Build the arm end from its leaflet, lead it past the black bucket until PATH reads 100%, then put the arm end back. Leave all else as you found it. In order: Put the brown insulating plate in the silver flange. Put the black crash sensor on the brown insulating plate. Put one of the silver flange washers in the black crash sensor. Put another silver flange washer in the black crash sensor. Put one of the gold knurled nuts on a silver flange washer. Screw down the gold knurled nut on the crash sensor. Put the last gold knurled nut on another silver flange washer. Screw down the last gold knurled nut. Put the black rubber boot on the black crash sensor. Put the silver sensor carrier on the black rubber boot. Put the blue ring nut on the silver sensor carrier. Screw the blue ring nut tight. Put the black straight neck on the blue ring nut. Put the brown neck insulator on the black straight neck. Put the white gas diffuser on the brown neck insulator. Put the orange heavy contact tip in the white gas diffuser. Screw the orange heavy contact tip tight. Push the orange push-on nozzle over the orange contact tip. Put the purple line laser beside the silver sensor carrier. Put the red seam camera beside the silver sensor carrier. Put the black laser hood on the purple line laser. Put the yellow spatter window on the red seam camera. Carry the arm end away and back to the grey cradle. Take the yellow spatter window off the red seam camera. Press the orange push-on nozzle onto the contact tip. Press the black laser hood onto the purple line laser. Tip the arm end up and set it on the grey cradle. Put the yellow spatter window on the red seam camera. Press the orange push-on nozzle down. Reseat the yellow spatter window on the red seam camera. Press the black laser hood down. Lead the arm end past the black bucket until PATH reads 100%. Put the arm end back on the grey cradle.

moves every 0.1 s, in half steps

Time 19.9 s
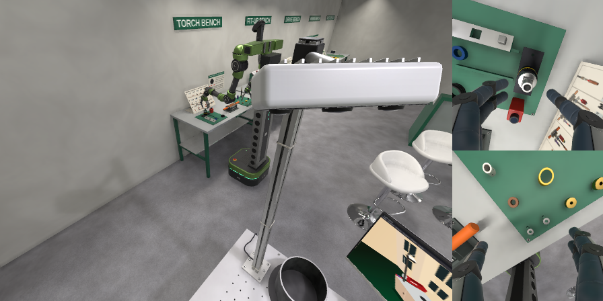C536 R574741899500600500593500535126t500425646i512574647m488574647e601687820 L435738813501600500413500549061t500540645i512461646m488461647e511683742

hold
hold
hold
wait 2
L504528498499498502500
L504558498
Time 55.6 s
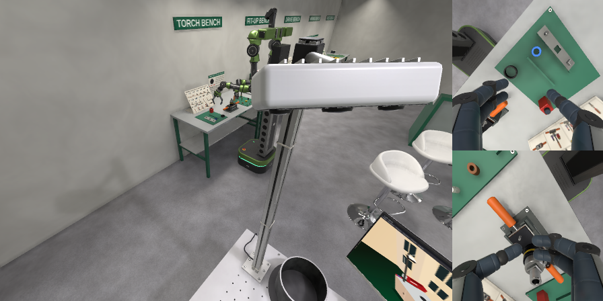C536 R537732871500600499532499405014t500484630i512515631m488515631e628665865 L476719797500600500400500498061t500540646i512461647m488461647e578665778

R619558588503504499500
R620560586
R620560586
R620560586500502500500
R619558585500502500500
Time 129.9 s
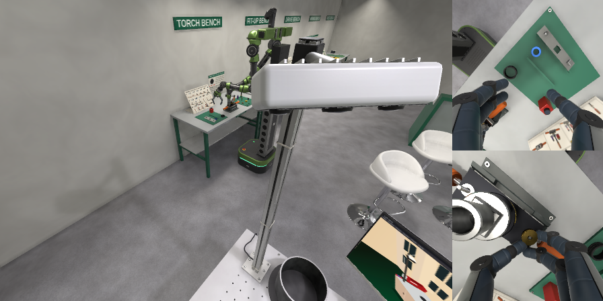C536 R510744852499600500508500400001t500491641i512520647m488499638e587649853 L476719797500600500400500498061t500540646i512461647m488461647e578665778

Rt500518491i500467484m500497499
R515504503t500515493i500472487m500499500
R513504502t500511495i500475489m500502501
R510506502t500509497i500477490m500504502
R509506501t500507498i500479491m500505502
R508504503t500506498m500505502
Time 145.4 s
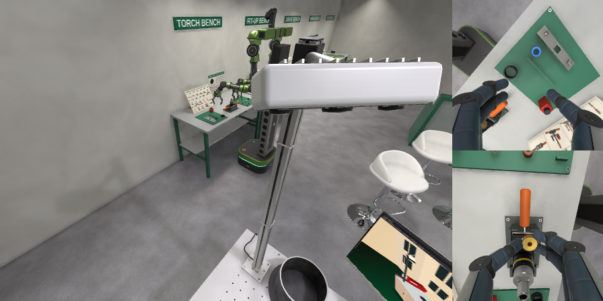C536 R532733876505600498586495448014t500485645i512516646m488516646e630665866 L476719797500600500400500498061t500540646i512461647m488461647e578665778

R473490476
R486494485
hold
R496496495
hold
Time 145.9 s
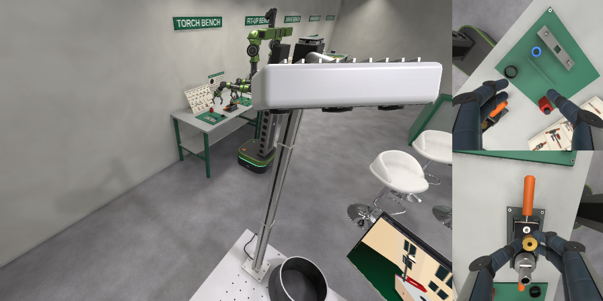C536 R528732873504600497587495451014t500485645i512516646m488516646e627665866 L476719797500600500400500498061t500540646i512461647m488461647e578665778

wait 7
R504500501
hold
hold
R503518502
R501536503
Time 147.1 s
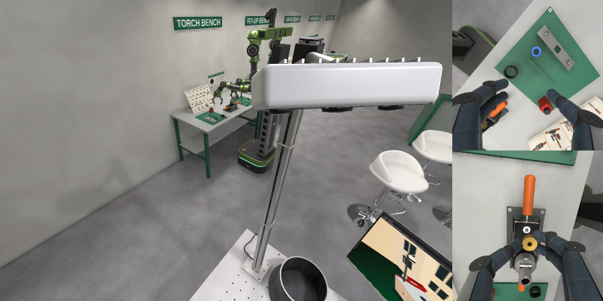C536 R528733873504600497587495451014t500485645i512516646m488516646e627665866 L476719797500600500400500498061t500540646i512461647m488461647e578665778

R501548503
R501546503
R502538501t500512496i500486495
R502530501
R503524499
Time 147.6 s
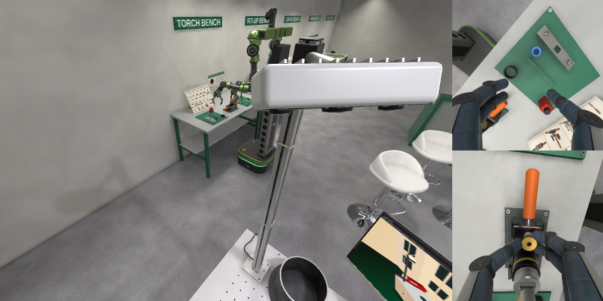C536 R528741873505600497587495451014t500484645i512516646m488516646e625664866 L476719797500600500400500498061t500540646i512461647m488461647e578665778

R503520499
R503516499
hold
Rt500514494i500488495
hold
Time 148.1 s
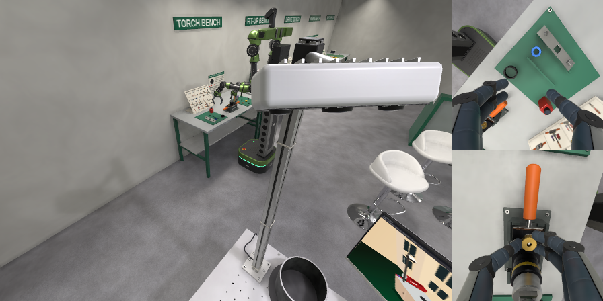C536 R528744873504600497587495451014t500484645i512515646m488516646e624664866 L476719797500600500400500498061t500540646i512461647m488461647e578665778

hold
R504498501505534503500
R507496500507570507500
R507496500509602508500
R507496500505610506500t500511497i500491497m500492497
R504498501505586503500t500504499i500497499m500497499
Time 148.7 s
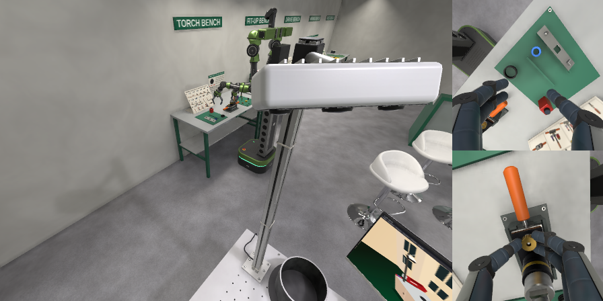C536 R528744873501600499561499420014t500484645i512515646m488515646e622664865 L476719797500600500400500498061t500540646i512461647m488461647e578665778

R504496501503548502500t500499500i500501500m500501500
R504498501502500501500t500499499i500503500m500503500
R503498499500464500500t500497499i500504500m500504500
R508498496500442500500t500497499i500505500m500504500
R512498489500434500500t500487500i500512500m500512500
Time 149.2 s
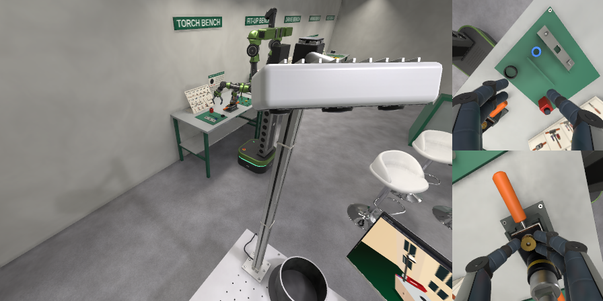C536 R528744873500600500556500417022t500480645i512519646m488519646e621664865 L476719797500600500400500498061t500540646i512461647m488461647e578665778

R523500482500448500500t500480500i500519500m500519500
R527500475t500473500i500525500m500526500
R531502473t500475500i500526500m500526500
R530502474i500518500m500518500
R528502478
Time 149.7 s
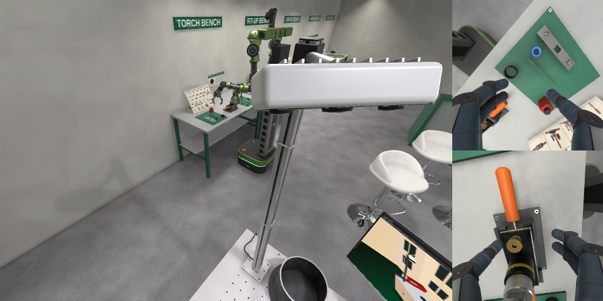C536 R533744869500600500573500432084t500449645i512549647m488550647e629665865 L476719797500600500400500498061t500540646i512461647m488461647e578665778

R527500482
R532500488
R535498495
R538500495
R536500493t500505501
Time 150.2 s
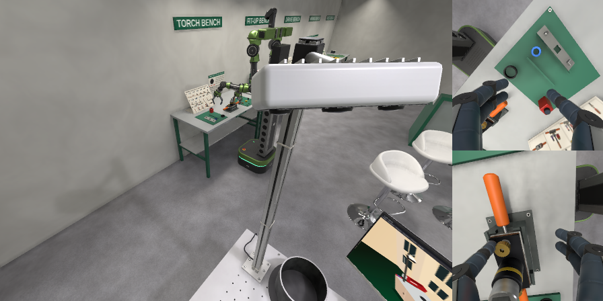C536 R538744867500600500573500432095t500440644i512552646m488553646e634665865 L476719797500600500400500498061t500540646i512461647m488461647e578665778

R532500488t500508501
R529500483t500510502
R522500476t500511502
R511500471t500510501
R497500469t500507500
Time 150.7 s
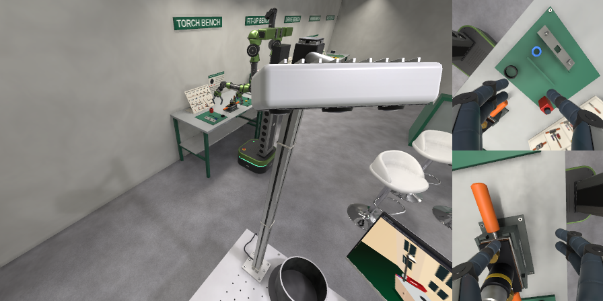C536 R543744864500600500573500431087t500448646i512552646m488553646e638665866 L476719797500600500400500498061t500540646i512461647m488461647e578665778

R486500471t500504500
R475500476t500502500
R469500481t500499500
R467498492t500497500
R469498503t500494500
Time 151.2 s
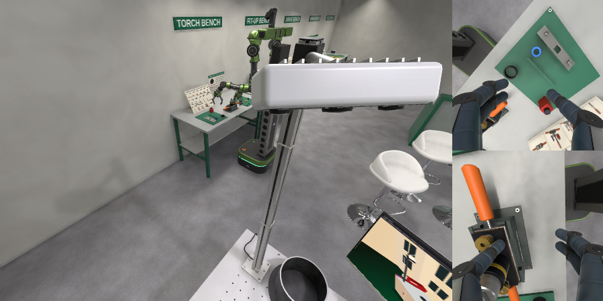C536 R539744860500600500573500432082t500454646i512552646m488553646e633665865 L476719797500600500400500498061t500540646i512461647m488461647e578665778

R474498513t500492500
R481500521t500490499
R489500526t500487499
R497500532t500485499
R509500533t500485498
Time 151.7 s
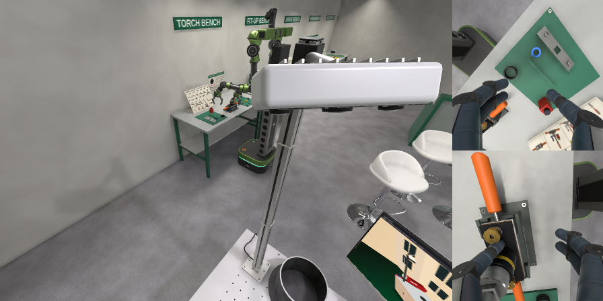C536 R534744861500600500574500433084t500451646i512552646m488553646e630665864 L476719797500600501400500498061t500540646i512461647m488461647e578665778

R522502535t500486498
R532502527
R534500518t500499500
R534500507t500503501
R530500499t500506501
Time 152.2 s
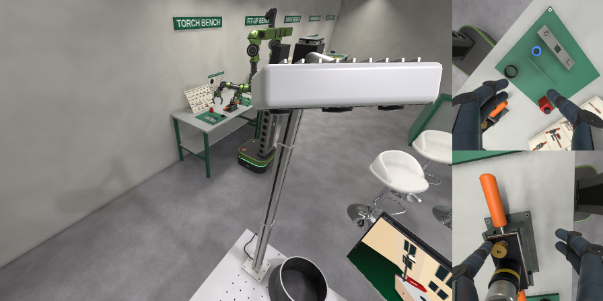C536 R539744867500600500573500432100t500435644i512552646m488553646e634665865 L476719798500600500400500498061t500540646i512461647m488461647e578665778

R526500491t500509501
R522500486t500510501
R518500478t500512502
R512498472t500512502
R500498468t500512502
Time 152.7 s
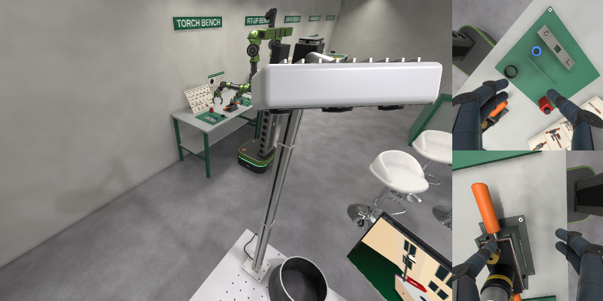C536 R543745865500600500572500431091t500444645i512552646m488553646e638665866 L476719798500600500400500498061t500540646i512461647m488461647e578665778

R487498466t500508501
R475498473
R469500481t500499500
R467498492t500496499
R469500503t500493499
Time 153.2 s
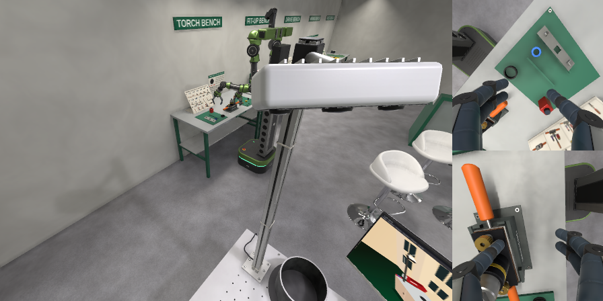C536 R539745860500600500573500432082t500453646i512552646m488553646e633665865 L476719797500600500400500498061t500540646i512461647m488461647e578665778

R474498513t500492499
R481500521t500489499
R489500529t500487499
R497500532t500485499
R509500533t500486498
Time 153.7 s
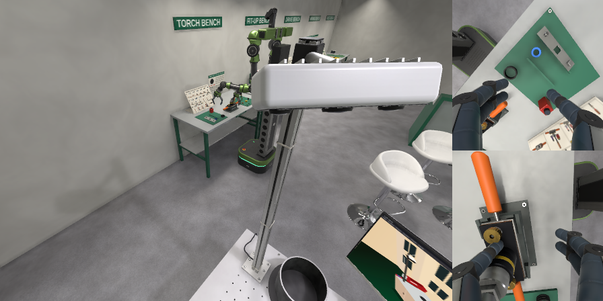C536 R534744862500600500574500433087t500448646i512552646m488553646e630665864 L476719797500600501400500498061t500540646i512461647m488461647e578665778

R522502532t500489498
R521500522t500496499
Rt500501500
Rt500504501
Rt500506502
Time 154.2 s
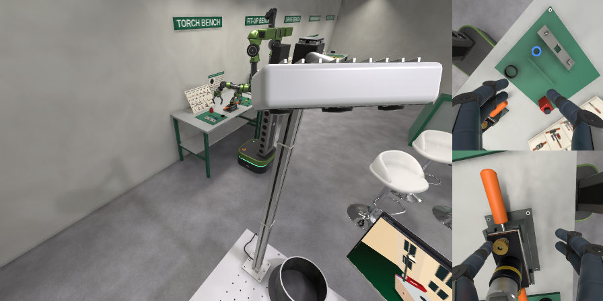C536 R537744866500600500573500432099t500437644i512552646m488553646e632665865 L476719798500600500400500498061t500540646i512461647m488461647e578665778

Rt500507502
Rt500509502
R507500500t500509501
R514500500t500510501
R523500502t500510501
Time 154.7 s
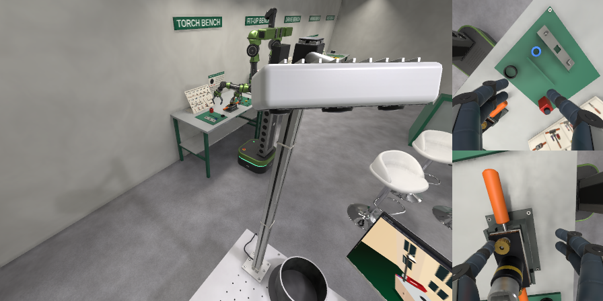C536 R536744866500600500573500432095t500440645i512552646m488553646e632665865 L476719797500600500400500498061t500540646i512461647m488461647e578665778

R532500500t500511501
R534500497t500512501
R531500490t500514501
R527500482t500515502
R517498475
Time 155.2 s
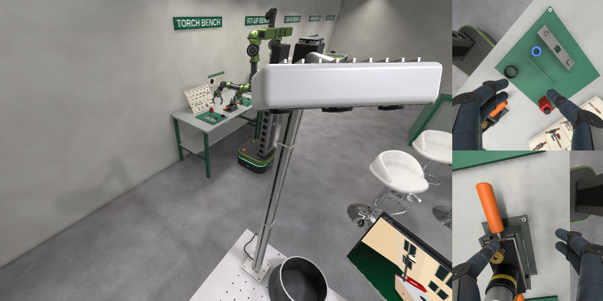C536 R542745866500600500572500431087t500448646i512552646m488553646e637665866 L476719797500600500400500498061t500540646i512461647m488461647e578665778

R508498471
R498500472t500498500
R489500473t500493499
R480500476t500492499
R474498482t500493499
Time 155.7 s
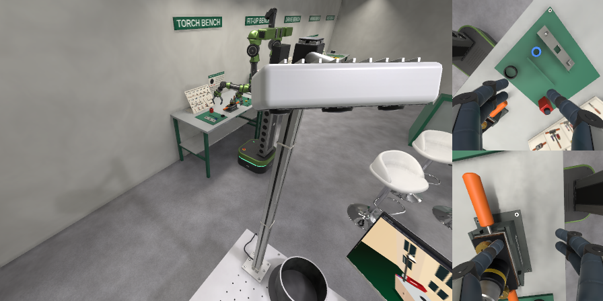C536 R541745861500600500573500432084t500451646i512552646m488553646e636665865 L476719797500600500400500498061t500540646i512461647m488461647e578665778

R467498492t500493499
R466498503t500492499
R469498513t500490499
R477500523t500488499
R487500530t500486498
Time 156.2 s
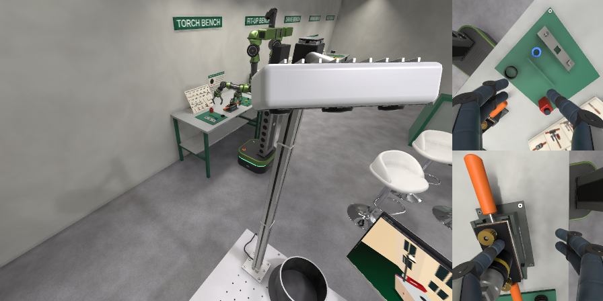C536 R536745860500600500573500432083t500452646i512552646m488553646e630665864 L476719797500600501400500498061t500540646i512461647m488461647e578665778

R497500532t500486498
R510500534t500488498
R521500529t500494499
R528500522t500499500
R530498513t500503501
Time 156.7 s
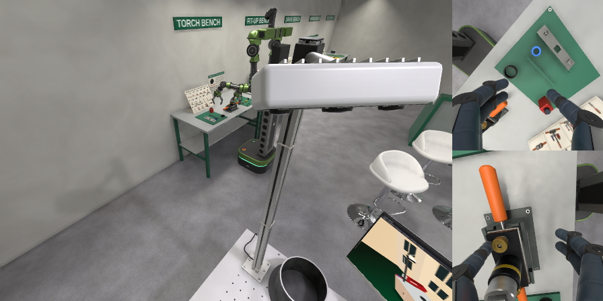C536 R536745866500600500573500432099t500436644i512552646m488553646e632665865 L476719798500600500400500498061t500540646i512461647m488461647e578665778

R531500507t500506501
R530500499t500508501
R527500492t500510502
R525500485t500511502
R519500476t500513502
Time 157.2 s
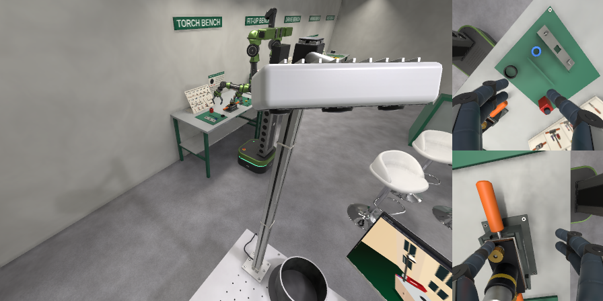C536 R542745866500600500573500431097t500439644i512552646m488553646e637665866 L476719798500600500400500498061t500540646i512461647m488461647e578665778

R511498471t500512502
R498498467t500510501
R486498468
R475500476t500501500
R469500481t500496499
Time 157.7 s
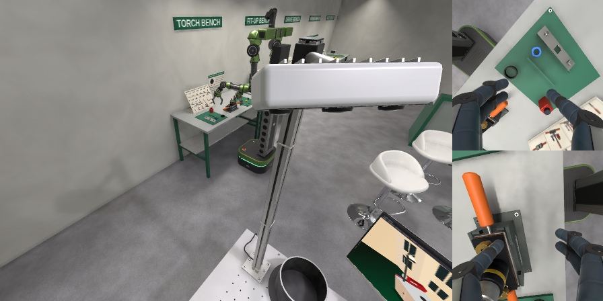C536 R541745861500600500573500432083t500453646i512552646m488553646e635665865 L476719797500600500400500498061t500540646i512461647m488461647e578665778

R469498493t500493499
R471498504t500492499
R474498513t500490499
R480498522t500488499
R488500528t500486499
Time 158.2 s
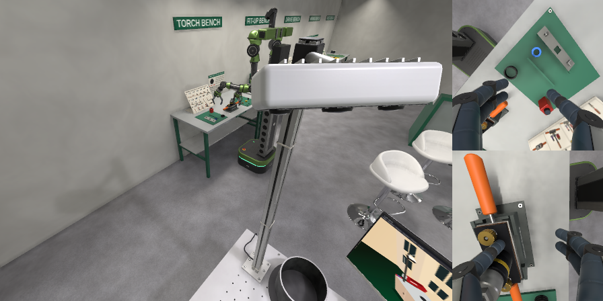C536 R536745860500600500573500432082t500453646i512552646m488553646e630665864 L476719797500600501400500498061t500540646i512461647m488461647e578665778

R497500532t500485499
R510502534t500487498
R523502530
R528500522t500499499
R530498513t500503500
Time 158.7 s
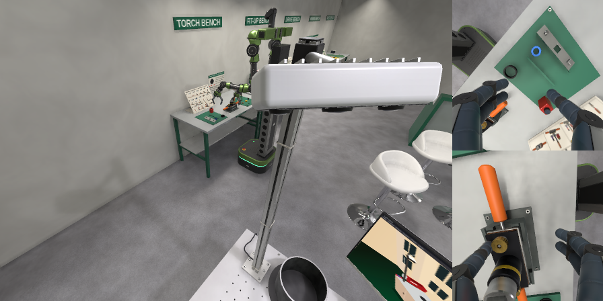C536 R536745866500600500573500432100t500436644i512552646m488553646e632665865 L476719798500600500400500498061t500540646i512461647m488461647e578665778

R530498506t500506501
R530500499t500508502
R527500492t500509502
R525500485t500511502
R520500478t500513502
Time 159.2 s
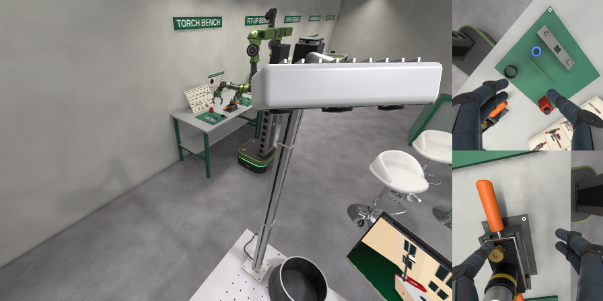C536 R541745866500600500573500431098t500438644i512552646m488553646e636665866 L476719798500600500400500498061t500540646i512461647m488461647e578665778

R512500472t500513502
R498498467t500511501
R486498468t500507501
R475498473t500502500
R469500481t500496500
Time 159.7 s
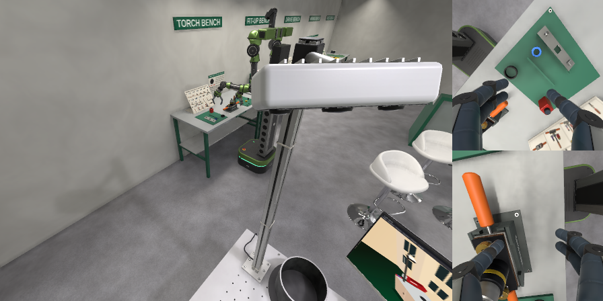C536 R541745861500600500573500431082t500453646i512552646m488553646e635665865 L476719797500600500400500498061t500540646i512461647m488461647e578665778

R469500493t500493499
R471500504t500492499
R474500513t500491499
R480500522t500488499
R488500528t500486499
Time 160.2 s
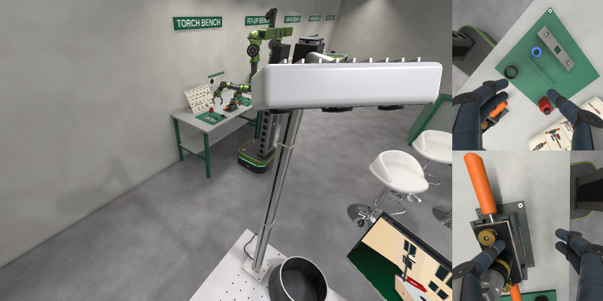C536 R536745860500600500573500432082t500453646i512552646m488553646e630665864 L476719797500600501400500498061t500540646i512461647m488461647e578665778

R497500532t500485498
R512500532t500488498
R521500529
R521500519t500499500
Rt500502501
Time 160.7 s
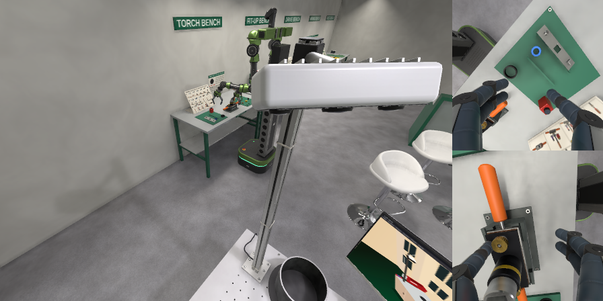C536 R536745866500600500573500432099t500436644i512552646m488553646e631665865 L476719798500600500400500498061t500540646i512461647m488461647e578665778

Rt500505501
Rt500507501
Rt500509501
Rt500509502
R503498499t500510502
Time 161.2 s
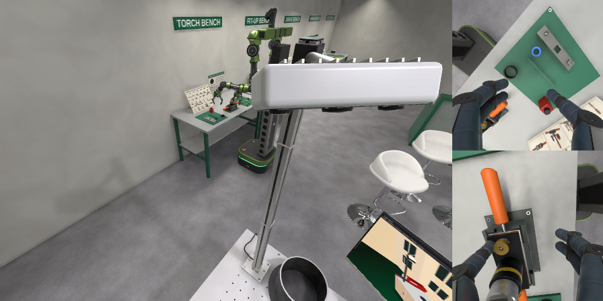C536 R536745866500600500573500432096t500440644i512552646m488553646e632665865 L476719797500600500400500498061t500540646i512461647m488461647e578665778

R498490506t500510502
R491482513t500505501i500495500m500495500
R486474517t500502500i500488500m500488500
R480472518500496500500i500488500m500488500
R477478518502484501500i500488500m500488500
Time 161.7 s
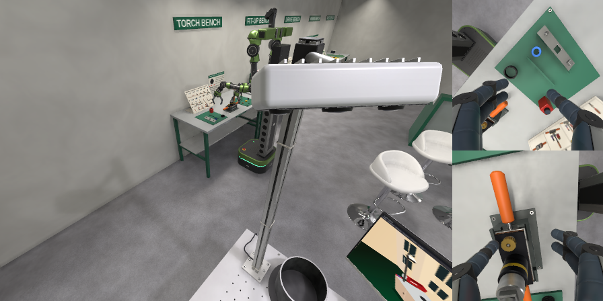C536 R535742868500600500573500432083t500444645i512543646m488544646e631665865 L476719797500600500400500498061t500540646i512461647m488461647e578665778

R475486519502466501500t500499500i500488500m500488500
R475494519500446500500i500488500m500488500
R475498519500430500500i500488500m500488500
R479508517500424500500i500488500m500488500
R484516513501426503500t500507501i500498500m500498500
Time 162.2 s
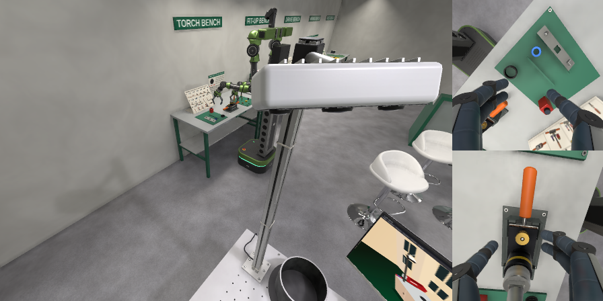C536 R530741872501600500591499459067t500443645i512527647m488527647e629665866 L476719797500600500400500498061t500540646i512461647m488461647e578665778

R489522509501446503500t500520500i500492498m500492498
R495524507501468503500t500507500i500494500m500494500
Rt500510499i500489500m500489500
R502510501t500512500i500490501m500490501
Rt500512500i500496500m500496500
